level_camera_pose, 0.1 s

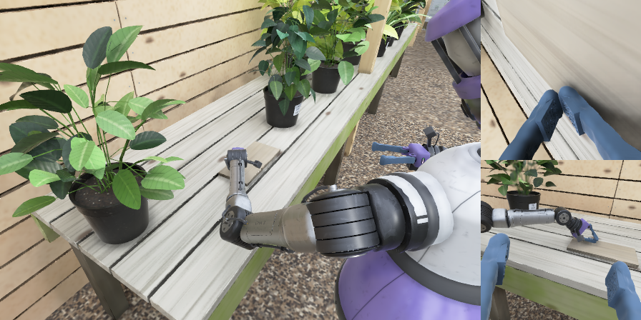R 430 476 723, -98 7 21, 22 19 96, 100. L -7 687 998, 1 57 82, -1 82 -57, 0. Camera 720, 0 57 82, 100 0 0
R608619431402507521522519596100 L498672500501557582499582443000

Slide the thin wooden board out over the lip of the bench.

L499673494501557582499582443000
